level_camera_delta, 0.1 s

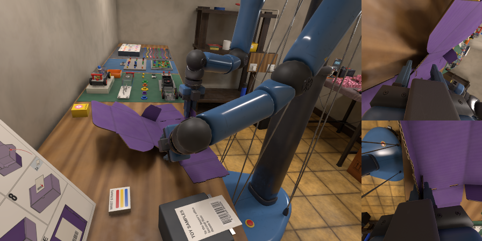R 62 396 785, -3 100 -2, -93 -4 -36, 14. L -16 391 530, -28 67 69, -25 -74 62, 51. Base. Camera 441, 3 48 88, 100 -7 0

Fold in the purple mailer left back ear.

R500501500500499500487 L510482514501500500499 B500500500
